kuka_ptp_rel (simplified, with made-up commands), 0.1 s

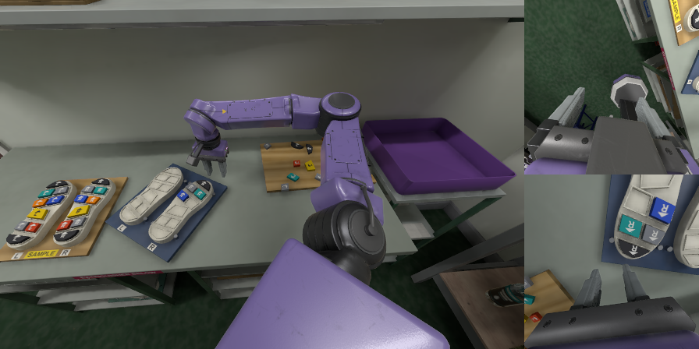R joints 115 69 65 107 66 103 -114, 482 -333 934, 0 0 -100, 88 47 0, 39. L joints 152 52 44 92 -15 -121 69, 484 332 1131, 0 0 -100, 0 -100 0, 94. Torso joints 702. Base. Head -54 48. Camera 96 -64 1416, 39 -54 -75, -81 -59 0

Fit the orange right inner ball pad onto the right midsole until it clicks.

R: PTP_REL {A1 0.73, A2 2.90, A3 -0.36, A4 0.48, A5 -1.44, A6 1.08, A7 5.02}
